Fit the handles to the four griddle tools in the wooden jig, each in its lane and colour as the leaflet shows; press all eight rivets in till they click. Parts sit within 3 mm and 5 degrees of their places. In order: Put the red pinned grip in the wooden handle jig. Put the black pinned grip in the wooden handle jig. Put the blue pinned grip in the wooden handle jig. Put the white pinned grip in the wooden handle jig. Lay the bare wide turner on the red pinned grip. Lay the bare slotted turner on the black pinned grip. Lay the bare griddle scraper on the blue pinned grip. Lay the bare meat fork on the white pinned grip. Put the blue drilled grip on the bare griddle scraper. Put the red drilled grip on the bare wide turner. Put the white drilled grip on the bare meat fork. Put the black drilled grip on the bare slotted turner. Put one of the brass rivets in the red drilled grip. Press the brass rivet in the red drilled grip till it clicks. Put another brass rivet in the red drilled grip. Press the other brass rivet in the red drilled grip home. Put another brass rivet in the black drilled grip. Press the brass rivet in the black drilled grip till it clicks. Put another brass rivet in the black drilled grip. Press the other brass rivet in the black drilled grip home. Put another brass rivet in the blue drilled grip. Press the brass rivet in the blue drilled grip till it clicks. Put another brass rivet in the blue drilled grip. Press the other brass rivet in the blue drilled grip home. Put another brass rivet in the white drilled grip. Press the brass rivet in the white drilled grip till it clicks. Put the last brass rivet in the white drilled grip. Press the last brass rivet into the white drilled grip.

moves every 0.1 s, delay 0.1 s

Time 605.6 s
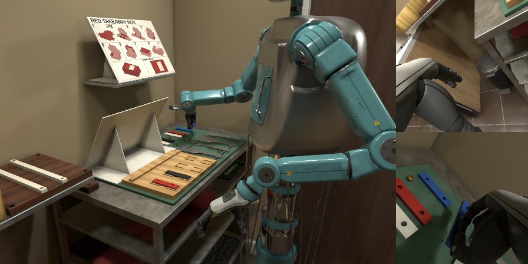C519 R492622630501600508529492595000t518538605i521553608m506544563e555567604 L517631420500600500600500500096t515512623i521394624m504394625e610565405

R502498454499482499500e513505499
R503500453499482499500e511506497
R503500452498482499500
R503500452498482499500
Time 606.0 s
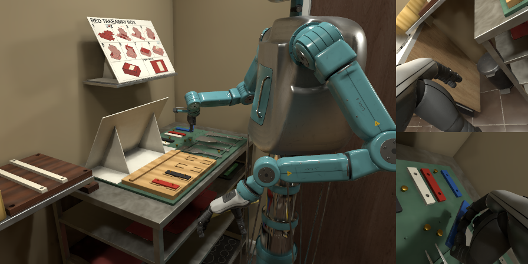C519 R493621613501600507507493599000t518538605i521553608m506545563e561569603 L517631420500600500600500500096t515512623i521394624m504394625e610565405

R503501452499482499500
R502501453499482500500
R502500453498482500500
R503500452498482499500e499504492
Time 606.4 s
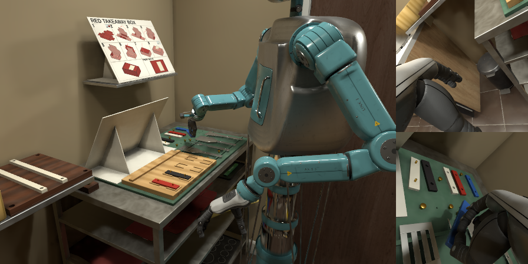C519 R494621590500600506477495597000t518538605i521553608m506545563e564572600 L517631420500600500600500500096t515512623i521394624m504394625e610565405

R503500452499481499500e497503492
R502500453499482500500e496504490
R502500453498482500500
R503500453498482499500
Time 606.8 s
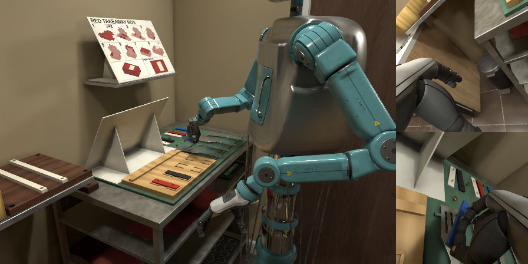C519 R495621569499600504451496587000t518538605i521553608m506545563e563574595 L517632420500600500600500500096t515512623i521394624m504394625e610565405

R503500452498482499500
R502500452499482500500
R502500453499482500500e491504485
R503501454499482499500e490503485
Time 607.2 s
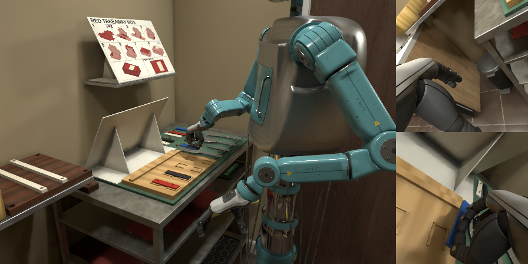C519 R497621548499600502429498571000t518538605i521553608m506545563e561577588 L517631420500600500600500500096t515512623i521394624m504394625e610565405

R503505454498483499500e492503482
R503510457498485499500t503507497e494504480
R502514465499490500500e496504482
R501514475499495500500
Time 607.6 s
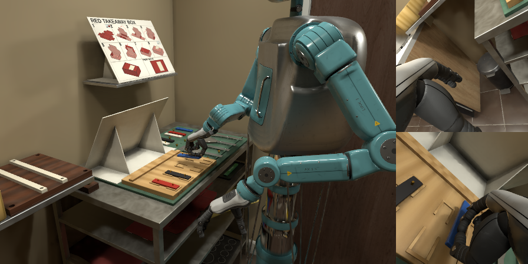C519 R498624529500600500415500552000t518538606i521553608m506545563e557578581 L517632420500600500600500500096t515512623i521394624m504394625e610565405

R501509487499498500500
Rt501505497i500494496
hold
R500500501500500500500
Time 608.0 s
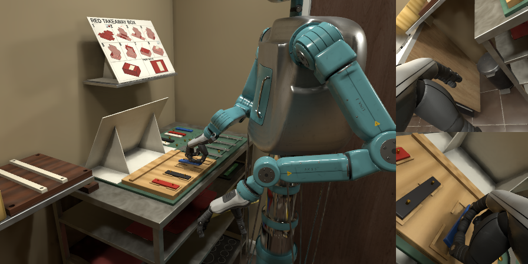C519 R498628524500600500413500550000t519538606i520553608m506545563e556579576 L517631420500600500600500500096t515512623i521394624m504394625e610565405

Ri500494497
R499501500501497503500
R499503499502495505500
R499504498502494506500
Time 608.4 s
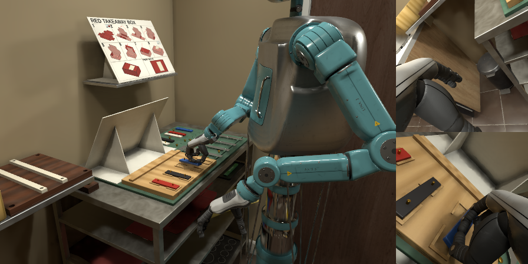C519 R498628525497600501412497547000t519537606i520552608m506545563e557579577 L517632420500600500600500500096t515512623i521394624m504394625e610565405

R499504498501493507500
R499503498501493507500
R500504499502494506500
R500506499501496504500
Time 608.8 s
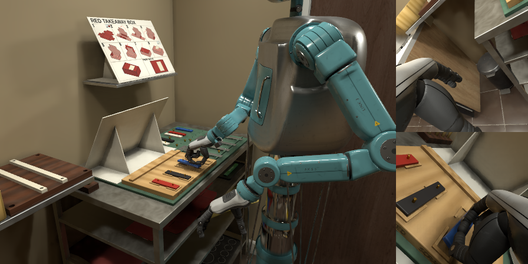C519 R497629524488599502409488538000t519537606i520552608m506545563e558579579 L517631420500600500600500500096t515512623i521394624m504394625e610565405

R500507499501498502500
R499504500500499501500
hold
R500500500
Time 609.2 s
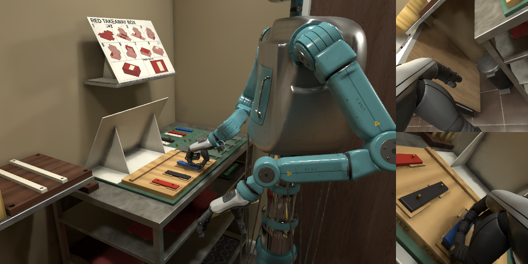C519 R497632524485599503408485535000t519537606i520552608m506545563e558579580 L517631420500600500600500500096t515512623i521394624m504394625e610565405

hold
hold
R500499501497498500500
R500498501495496500500
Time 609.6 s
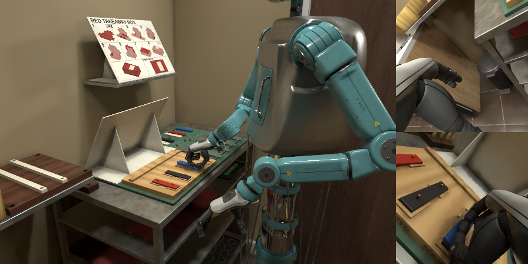C519 R497632523485599502408485535000t519537606i520552608m506545563e558579580 L517631420500600500600500500096t515512623i521394624m504394625e610565405

R499497502494496500500
R499497502493496500500
R500499502494496499500
R500500502495497499500
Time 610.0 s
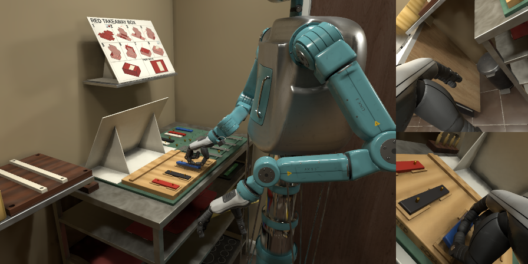C519 R497631524485599492406488531000t519537606i520552608m506545563e559577585 L517631420500600500600500500096t515512623i521394624m504394625e610565405

R500500500497498500500
R500500500
hold
hold
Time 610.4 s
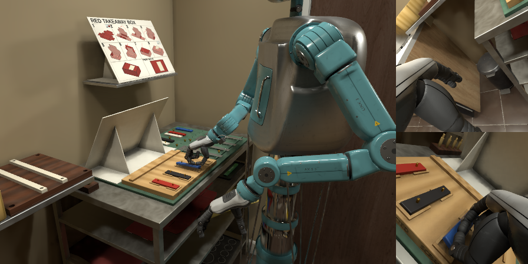C519 R497631524486598488405490529000t519537606i520552608m506545563e560577588 L517631420500600500600500500096t515512623i521394624m504394625e610565405

R500501501498500501500
R500503502496499502500
R500503502495499503500
R500503502495500503500e503497508
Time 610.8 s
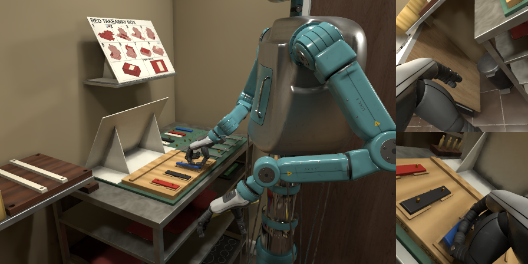C519 R497631524484597484405489528000t519537606i520552608m506545563e561576589 L517631420500600500600500500096t515512623i521394624m504394625e610565405

R500502502496500502500
R500501501t500507497
R501500501499500499500i501494496
R501500501500500498500
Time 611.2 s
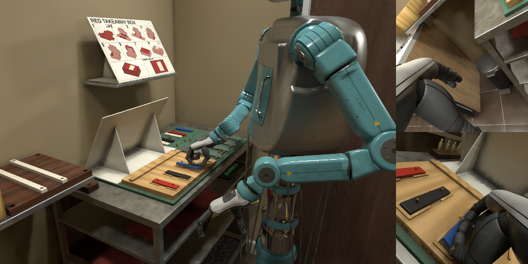C519 R497632524482596480405488529000t519537606i520552608m506545563e562575592 L517631420500600500600500500096t515512623i521394624m504394625e610565405

R500501501502500497500t500508496i500493496
R499501499504500496500
R499502499505500495500
R499502499505500496500t500506497i501495497
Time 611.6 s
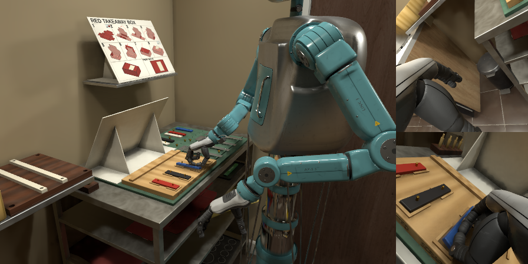C519 R497632524486597483405491529000t519537606i519552608m506545563e560576591 L517631420500600500600500500096t515512623i521394624m504394625e610565405

R499501499504500497500t500502499i500498499
Rt500499500i500501500
Rt500498500
Rt500498500i499502500
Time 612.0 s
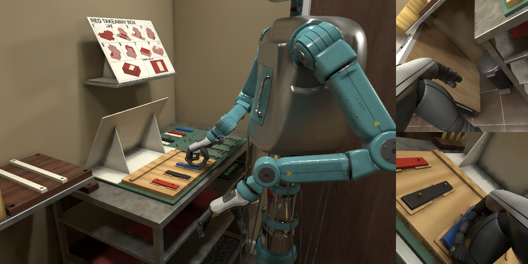C519 R497633524490599488404494528000t519536606i519553608m506545563e559576588 L517631420500600500600500500096t515512623i521394624m504394625e610565405

Rt500498500i499503500
Rt500495500i499508500m500500502
Rt499493502i499509500m500498504
Rt499496500m500499507
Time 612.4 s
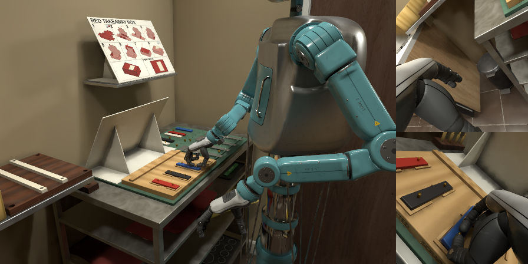C519 R497633524490599488404494528003t519533606i519556608m506545563e559576589 L517631420500600500600500500096t515512623i521394624m504394625e610565405

Rt499500500m500499507
Rm500500506
Rm500501504
Rm500500502
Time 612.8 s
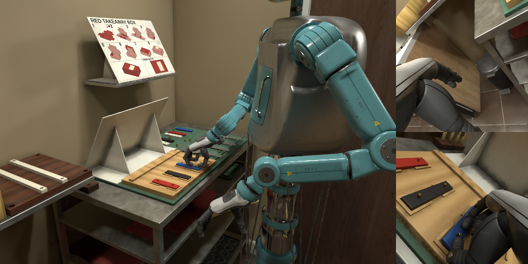C519 R497633524490599488404494528008t518530607i518563608m506543571e559576589 L517631420500600500600500500096t515512623i521394624m504394625e610565405

Rm500501502
hold
R500499500
R500494500
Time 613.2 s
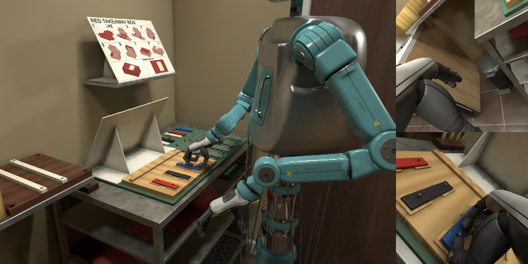C519 R497633524490599488404494528008t518530607i518563608m506544574e559576589 L517631420500600500600500500096t515512623i521394624m504394625e610565405

R500490501500501501500
R501492501500506501500
R502496500500512501500
R501499499500515501500
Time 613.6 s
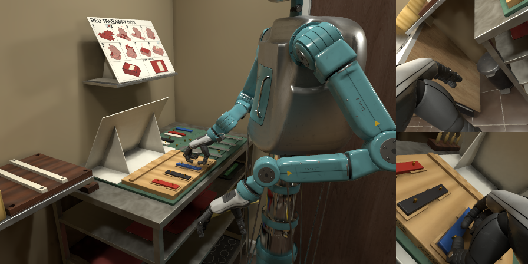C519 R498629525488599488406493534009t518530606i518563608m506544574e559576588 L517631420500600500600500500096t515512623i521394624m504394625e610565405

R501502500500515501500e503506484
R501506500500509501500
R500508499
R500505499
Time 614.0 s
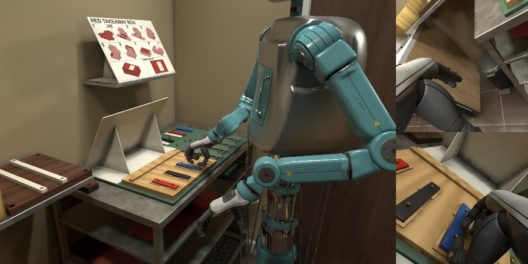C519 R498631524485598490413492549009t518530606i518563608m506544574e561579582 L517632420500600500600500500096t515512623i521394624m504394625e610565405

hold
hold
R500503499
R500506499t500503500i500497500
